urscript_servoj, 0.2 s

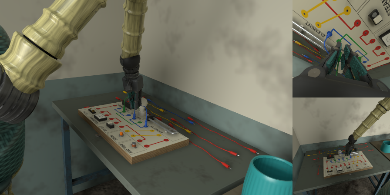R joints 144 16 20 121 -68 -25 58, 683 -143 136, 27 4 -96, -15 99 0, 11. Torso joints 578. Base. Camera -203 -871 566, 75 57 -33, 62 -79 5
servoj([2.5142, 0.2788, 0.3459, 2.1166, -1.1826, -0.4328, 1.0124])
rq_move(231)
set_torso([0.578])
set_base([0.000, 0.000, 0.0000])

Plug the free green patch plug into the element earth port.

servoj([2.4888, 0.1684, 0.2636, 2.1302, -1.3496, -0.3131, 1.3196])
rq_move(254)
set_base([0.000, 0.000, -0.0005])
